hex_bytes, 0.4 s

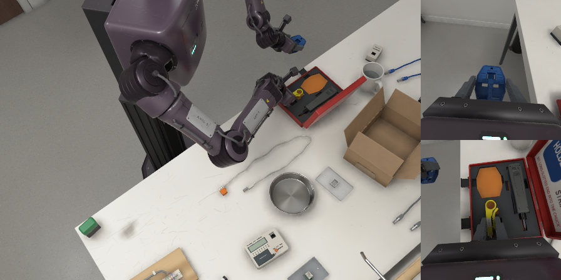R 178 1369 891, 44 84 31, 58 0 -82, 18. L 219 1391 1167, 58 69 44, 60 0 -80, 68. Base. Camera 2151, -8 88 46, 100 9 0

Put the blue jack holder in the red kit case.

7D280783E800800800FFF80080080080080080078D800800800
